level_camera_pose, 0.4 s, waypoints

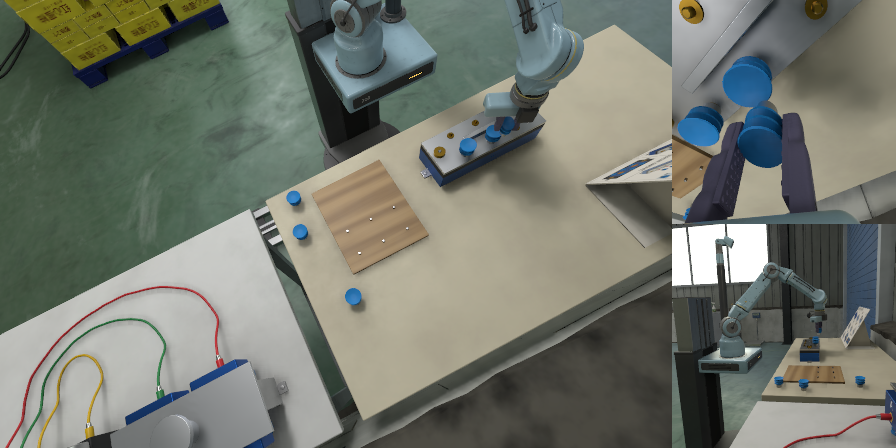R 312 680 501, 1 100 -1, 100 -1 -8, 27. Base. Camera 837, -14 92 37, 99 15 0
R578670375501600499600499492027 B500500500

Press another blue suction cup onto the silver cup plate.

R592676386501600500600499493023
